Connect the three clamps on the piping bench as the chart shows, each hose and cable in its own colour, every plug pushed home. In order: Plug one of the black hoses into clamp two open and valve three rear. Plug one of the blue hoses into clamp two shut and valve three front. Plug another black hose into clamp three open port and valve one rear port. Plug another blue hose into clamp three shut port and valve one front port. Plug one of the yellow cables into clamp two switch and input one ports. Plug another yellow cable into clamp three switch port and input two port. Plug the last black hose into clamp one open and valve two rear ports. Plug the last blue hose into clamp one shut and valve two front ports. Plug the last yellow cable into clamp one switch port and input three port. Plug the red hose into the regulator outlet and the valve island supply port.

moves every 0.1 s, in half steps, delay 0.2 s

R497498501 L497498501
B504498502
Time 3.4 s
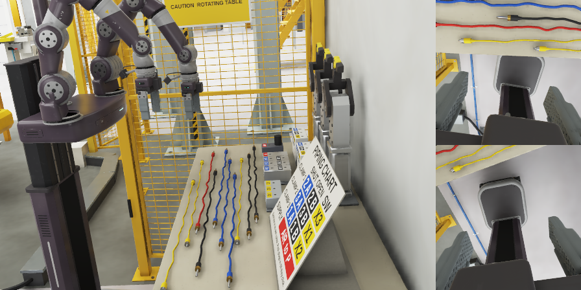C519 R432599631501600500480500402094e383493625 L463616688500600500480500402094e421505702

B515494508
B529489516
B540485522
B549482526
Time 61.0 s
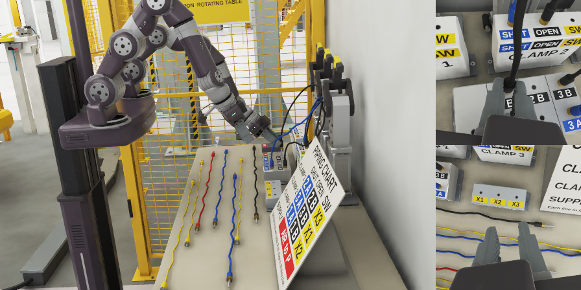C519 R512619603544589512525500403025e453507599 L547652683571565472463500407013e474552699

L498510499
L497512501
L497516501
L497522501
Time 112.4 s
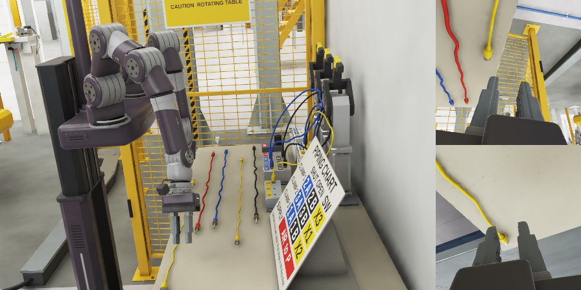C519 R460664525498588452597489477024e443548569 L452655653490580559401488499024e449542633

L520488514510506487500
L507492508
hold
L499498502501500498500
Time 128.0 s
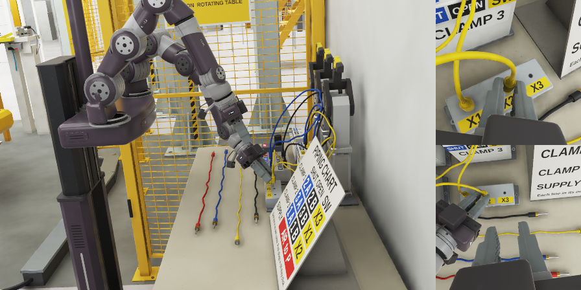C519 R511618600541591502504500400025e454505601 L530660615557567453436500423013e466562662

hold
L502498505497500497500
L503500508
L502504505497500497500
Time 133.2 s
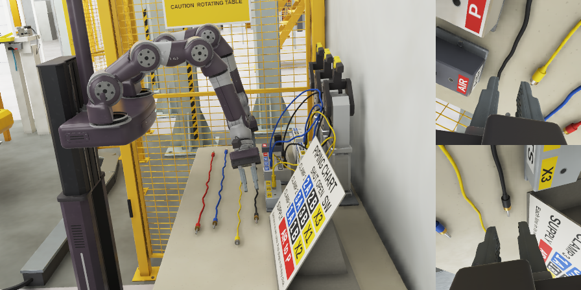C519 R512660594511583445599488502025e476550620 L518662716515593534402519490024e484544697

R502512496489486506500 L512506585530514516500
R499506497494492504500 L512502569525512512500
R498502499 L508500550519510506500
L505500528511506501500
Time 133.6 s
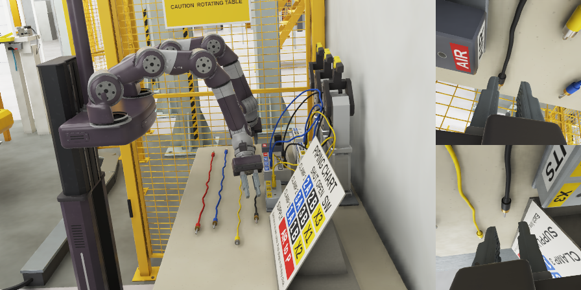C519 R513664593512575435599499516025e477558623 L521665736505584554400503503024e487554703

hold
L499498502503502499500
hold
hold
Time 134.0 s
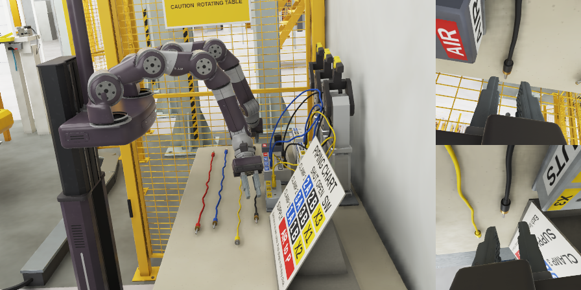C519 R513664593512574434598500517025e477559624 L523665744505579560400500508024e487558705

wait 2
R497498497 L499496497
hold
R497498497 L499498497
hold
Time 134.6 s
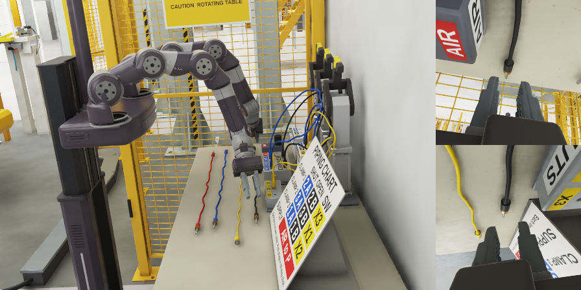C519 R513664593512574434599500517025e477559624 L523665744505579561400500509024e487558705

hold
R497500497500498500503 L497498501500500500497
R500508491 L498506508500498500500
R500518485500498500500 L499514517
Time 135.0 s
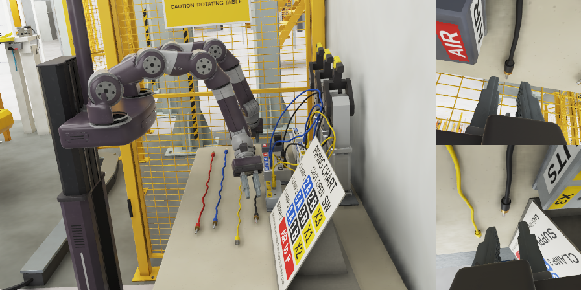C519 R513664593512574434599500517025e477559623 L523665744505579561400500509024e487558705

R503532475500496500500 L498526528500496500500
R505540469500494500503 L502534534500496500500
R503538475 L500536529
R499532482 L499530517501498498500
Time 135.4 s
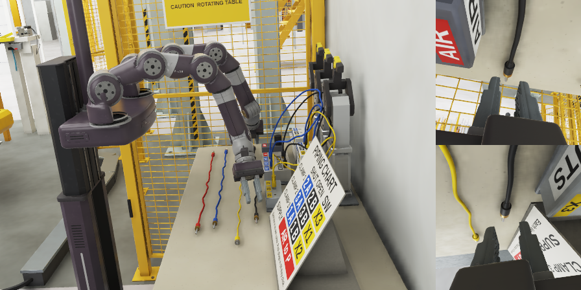C519 R514669589513574434598500519028e478563621 L523669748504579561400500507021e487562708

R499524488 L498522508
R498514495 L497514503
R497506497
hold
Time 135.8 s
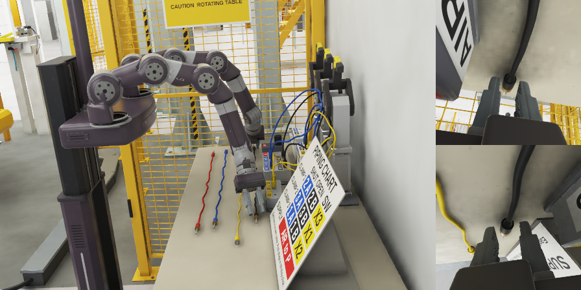C519 R514676585514574434598501521028e479570618 L524676752503579561400500505021e487570711

R498498499
hold
L498498499
hold
R498498499500500500472 L498498499500500500478
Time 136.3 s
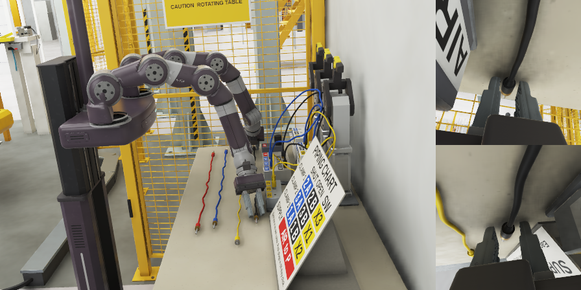C519 R514677585514574434598500521028e479571618 L523677753503579561400500505021e487571711

hold
hold
R496500498 L498496499
hold
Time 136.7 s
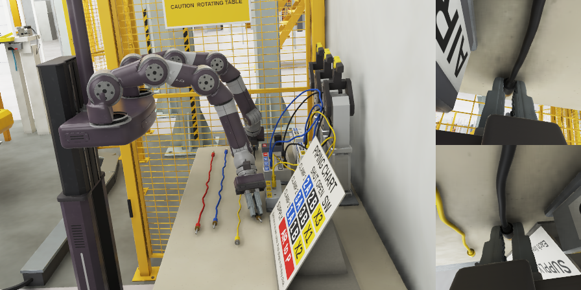C519 R515677585514574434598500521013e479571618 L524677753503579561400500505013e487571711

hold
R496496498502500501500 L498494499
R496490498 L498488499498498499500
R499478497505504498500 L496476498495496496500
R501464498509508495500 L496464498493494492500
R497456503511512494500 L496454498489490491500
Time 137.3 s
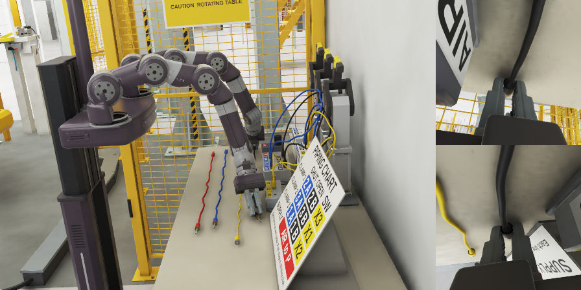C519 R514676585514575435598500521013e479570618 L524676752503579561400500504013e487570711

R495452506516514494500 L494448495485486489500
R494452513518514490500 L492448490483484484500
R491456520519516487500 L489452486481482480500
R491458524521516483500 L490454484480482477500
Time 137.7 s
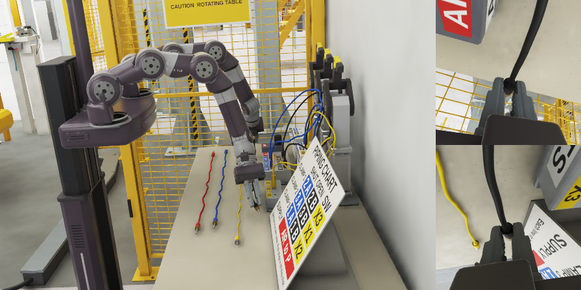C519 R514667586512580441599494513013e478558616 L524667752505584554400508497013e486558713

R491460524523516480500e487442494 L488456483481482478500e491468509
R490462526524516480500 L487458481480480477500
R490464526525518485500 L487456481480480477500
R490462526525518485500 L489456482479480479500
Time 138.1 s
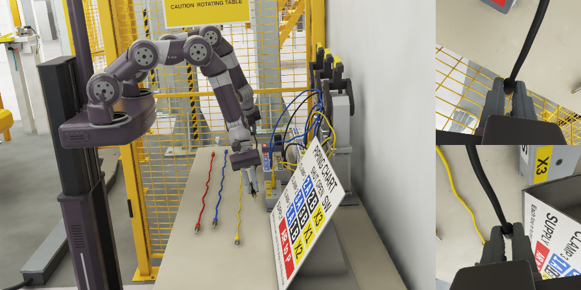C519 R513659591516585451598482502013e475545615 L522658749513588545404522485013e482545716

R492460527525520485500e485474493 L489456482476480480500e477450512
R492460527525520485500e477456492 L489456482476480480500e474454510
R492460527526520486500e476456489 L489456482478480481500e470458508
R490460526527520488500e474458490 L489456482475480482500
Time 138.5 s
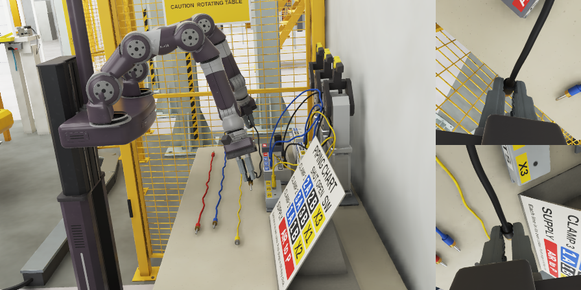C519 R511650598522591466594470482013e470534613 L521647745523592532413535464013e476533718

R493460525526520487500e472462489 L489454482475478482500e483480508
R496462529526522487500 L492456479474480484500
R498462532527522488500 L497456477473480483500
R502466534529520489500 L505460476473480483500e464482501
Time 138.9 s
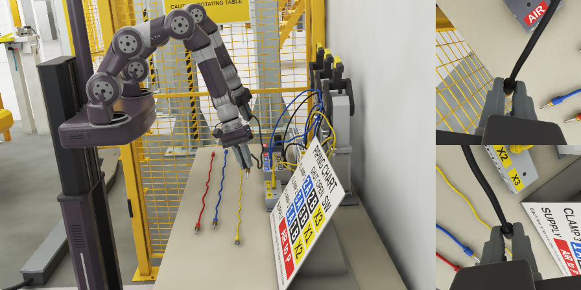C519 R510641604528594480586466462013e464525611 L519638742533592520426539445013e469523719

R506468536531520490500 L511460472473482483500e479480502
R509468537530520492500 L520462472473482481500
R513468539530520492500 L520464470473482481500
R513470539531520494500 L521462468473482481500
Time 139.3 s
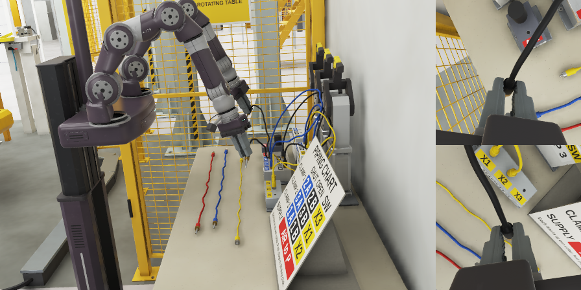C519 R511633612534594495575470441013e458518610 L520629737543590507440534427013e461518719

R513468539531520494500 L521462468476480480500
R515470535529518498500 L520464470478480481500
R514470533529514504500 L517466473479484484500
R512476532527512508500 L516468474479486484500
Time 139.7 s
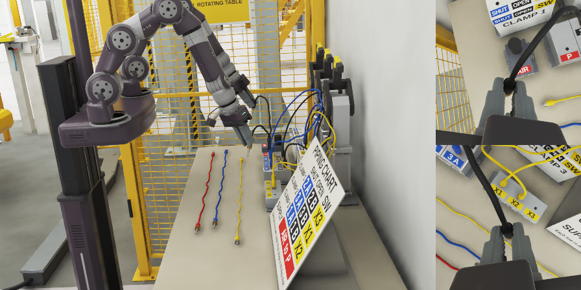C519 R514627620539592510563482425013e457513610 L526621730555583497457526414013e456516717

R514474533527512508500 L519466473475486482500
R516470538529514509500 L521464472473486481500
R513476543525512507500 L526474472475486482500
R513486548521512503500 L536490475481488485500
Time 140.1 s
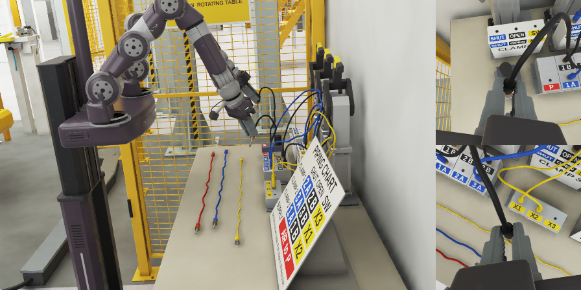C519 R517621628536590525555501417013e459510609 L530614724566574491471515406013e453515715

R514502557513510500500 L549514480488492488500
R513516568509506500500 L560534484491494491500
R514526575505504498500 L568552485
R513534576503502497500 L572562487499498497500
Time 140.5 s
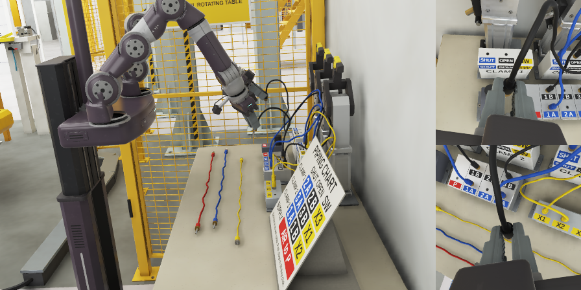C519 R520618637536587535548515413013e460512612 L537611719574566487480504402013e456519714

R511536577503502497500 L574564488499498497500
R510536575 L572562487499498497500
R509532568 L562554489499498497500
R507526556503502499500 L551546490
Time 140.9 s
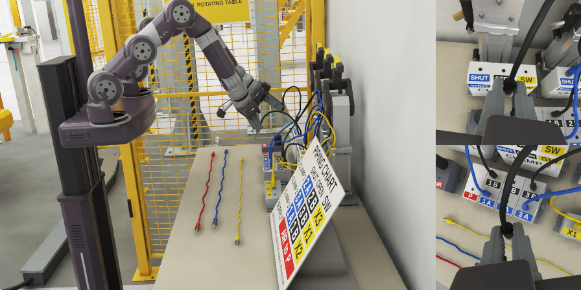C519 R524626657537585537545519413013e464519623 L555626716576563486482500402013e469535713

R504518539 L536532492501498498500
R501510522501500498500 L520518494
R498502508 L506506496
L499500497501500498500
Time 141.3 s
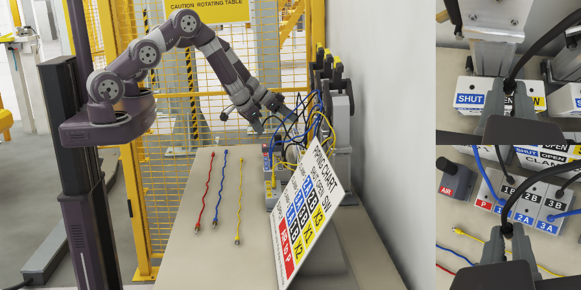C519 R526632669538585538544520412013e467527631 L568636714577562486483499401013e477548712

hold
hold
hold
hold
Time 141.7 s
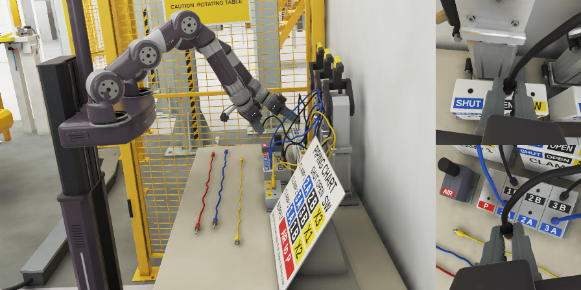C519 R526632671538584538544520412013e467527632 L569637713578561487484500401013e478550712

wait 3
L503498497501500498500
R497500497 L510498498500500496500
L507502499
L500506500
L498510499
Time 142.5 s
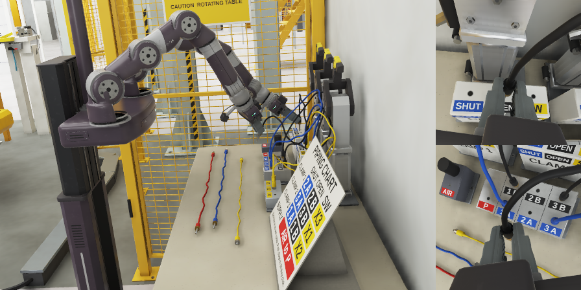C519 R526632671538584538544520412013e467528632 L570638713578561487483500401013e478552712

L496512498
L497516497
L496522498
L495526498
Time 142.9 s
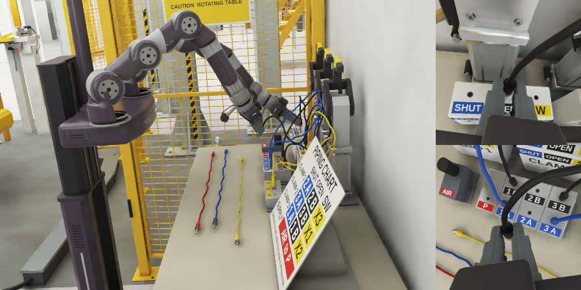C519 R526633671538584538544519412013e467528632 L571640714579560487483500401013e479554712

R496498498 L495522498
L495524498
L494524499
L494528499
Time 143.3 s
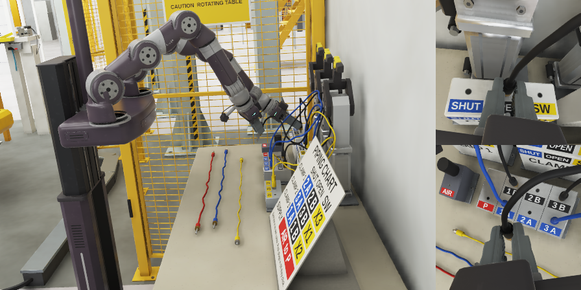C519 R526633671538584538544520412013e467528632 L571644714580559487483500401013e479558712

L494530499
hold
hold
L495506498
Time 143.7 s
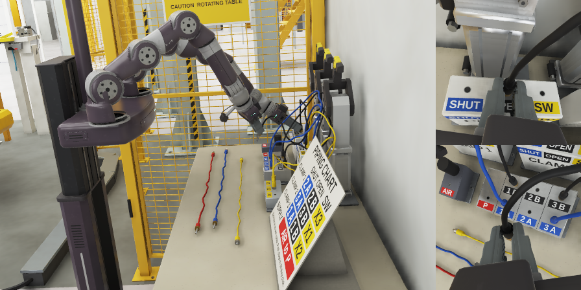C519 R526633670538584538544520412013e467528632 L571647714580558486483500401013e480561713

L495500498
L495498498
hold
hold
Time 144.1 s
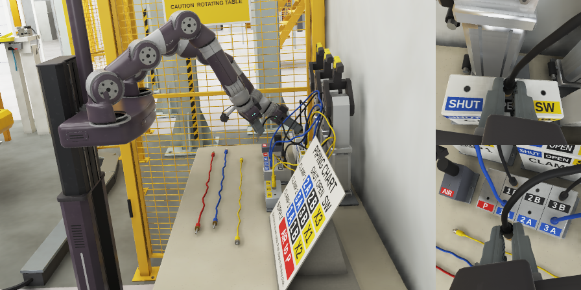C519 R526633671538584538544520412013e467528632 L571647714579559487483500401013e480561712

L495498498500500500514
L495498498500500500511
hold
L496498498
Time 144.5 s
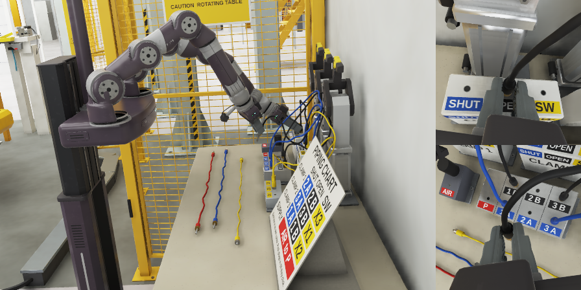C519 R526633671538584538544519412013e467527632 L571647714579560487483500401027e480561712

hold
L496498498
L492496498
R496498498498504499500 L482492501501500503500
R496498498496508498500 L473488501
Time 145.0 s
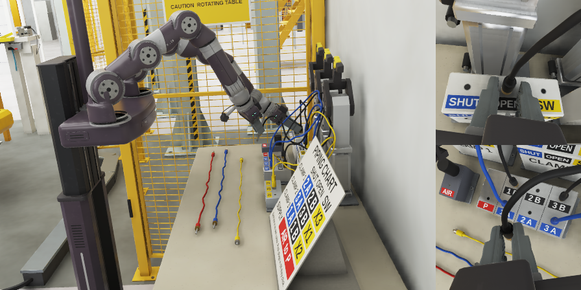C519 R526633671538584538544520412013e467528632 L571647714579560487483500401024e479560713

R498498499495516498500 L456476504502500510500
R501498498493522497500 L444468507503500517500
R501496498491520496500 L451468506502500514500
R496498498495514498500 L463476503501500512500
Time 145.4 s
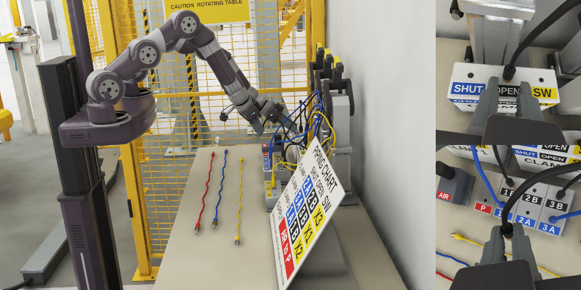C519 R526633671541585533538517409013e466527634 L565645714577563487484500401024e477554713

R493502501496510498500 L468480503501500512500
R495502498496510498500 L471480502502500510500
R493500497495512498500 L471480502502502510500
R493500497495514498500 L466478502501502512500
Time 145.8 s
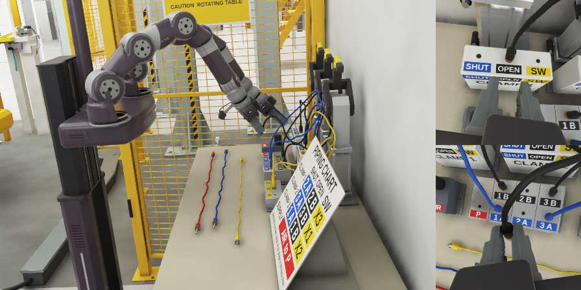C519 R527633671545586524527512405013e462529636 L556639716571570488484500401024e474543713

R495500498492522498500 L445464506502500519500
R496500498488528497500 L423450511504500526500
R503504497487530494500 L411444512505500528500
R512512497490526489500 L409448511505500527500
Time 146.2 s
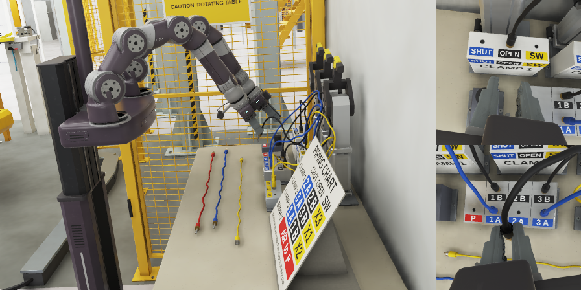C519 R526633671548586514515508401013e458532638 L547634717563577489484500401024e471533714

R526526496494518484500e463606490 L413456508503500521500e487456500
R539538496496510480500e465586480 L417466504501500516500e462448502
R545548492498504475500e487614490 L434478501e478476499
R553552495499500473500 L459488499
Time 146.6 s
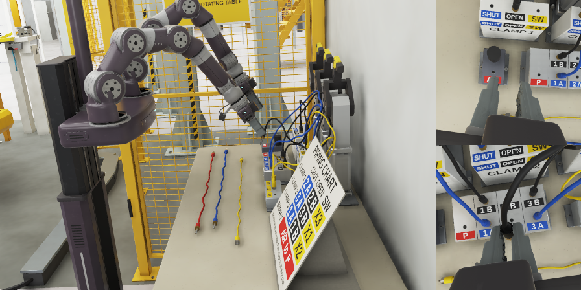C519 R529636671555583498496500400013e455543641 L529622721549587492484500401024e463514714

R548548496498498475500 L478498499
R542542495499498478500
R528528495500498485500e505554498
R517516497501500489500e506530501
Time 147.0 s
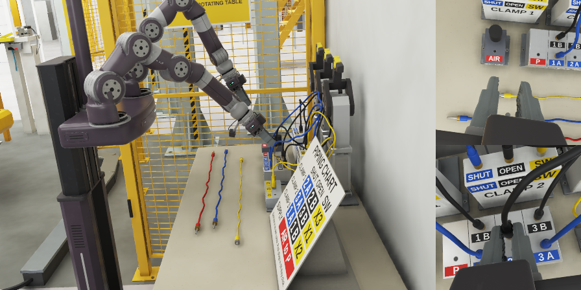C519 R540648670568573495494499400013e455565640 L519619721546589492484500401024e458509714

hold
R499500497
hold
hold
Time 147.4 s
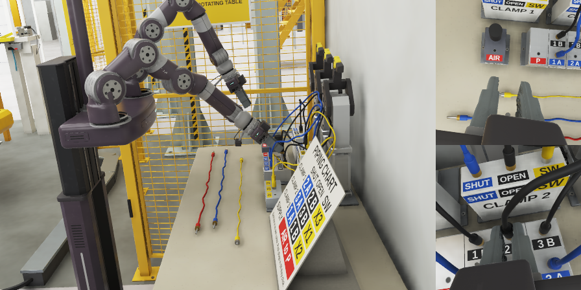C519 R545652670574567495493500400013e455573640 L519620721546589492484500401024e458509714

hold
hold
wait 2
R502498501500498496500
R506498501500498491500
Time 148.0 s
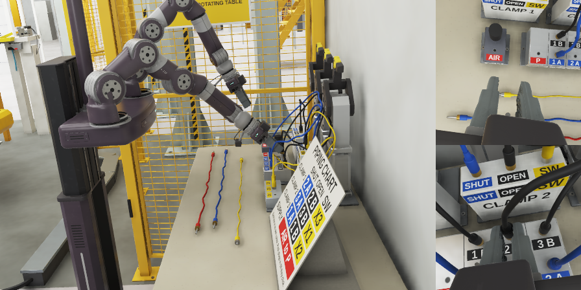C519 R545652670574567495494500400013e455573640 L519620721545589492484500401024e458509714

R504502500502500492500e501514503
R500506500e506506505
R498510499e506506505
R498512499e505510504
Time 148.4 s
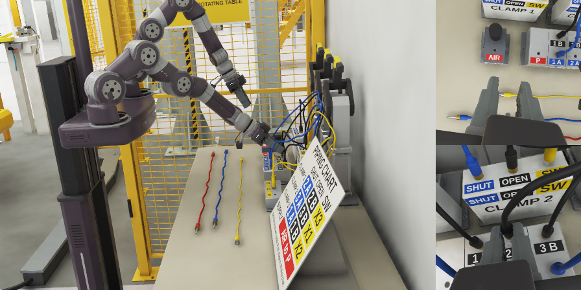C519 R546653670577564496494500400013e455576640 L519620721545589492484500401024e458509714

R497518497e505514504
R497520497e506516505
R496522498e505518504
R496522498e506516505
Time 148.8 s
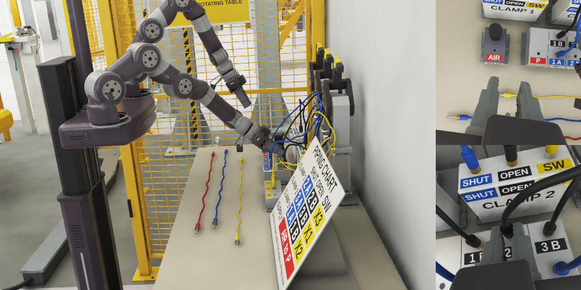C519 R546657670577563496494500400013e456577641 L519620721545589492484500401024e458509714

R496524498e506516505
R495524498e505516504
R495528498e504516502
R495524498
